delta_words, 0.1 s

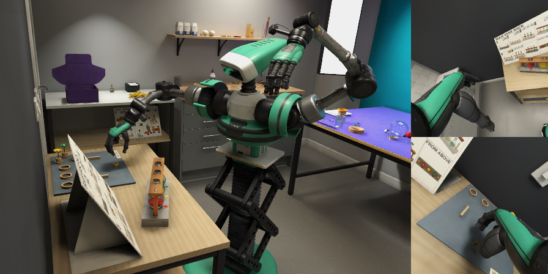R -360 556 1377, 0 100 0, -85 0 -52, 36, tips 15 22 124, 23 72 125, 7 73 126, -10 40 66, -21 39 59. L 231 170 1005, 0 100 0, 64 0 77, 96, tips 15 12 123, 21 -106 124, 4 -106 125, -13 -107 122, -28 -104 102. Base. Camera 656, 2 32 95, 100 -5 0

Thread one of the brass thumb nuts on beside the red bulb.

R left 20 down 18 away 26 ccw 3t500500500i500500500m500500500r500500500l500500500 L right 0
